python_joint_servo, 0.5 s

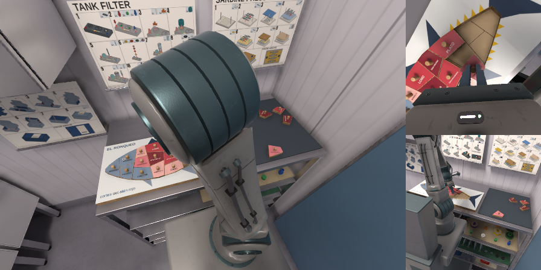R joints -73 14 -54 137 -6 29 73, 394 84 68, 17 -19 -97, -74 -67 0, 12. Torso joints 532. Base. Head -17 49. Camera -1 128 641, 63 -19 -75, -29 -96 0
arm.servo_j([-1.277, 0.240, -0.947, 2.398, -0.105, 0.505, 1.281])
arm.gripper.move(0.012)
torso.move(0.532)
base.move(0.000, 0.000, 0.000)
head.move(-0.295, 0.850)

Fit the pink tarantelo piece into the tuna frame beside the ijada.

arm.servo_j([-1.251, 0.255, -0.932, 2.399, -0.085, 0.491, 1.262])
arm.gripper.move(0.000)
base.move(0.000, 0.000, 0.001)
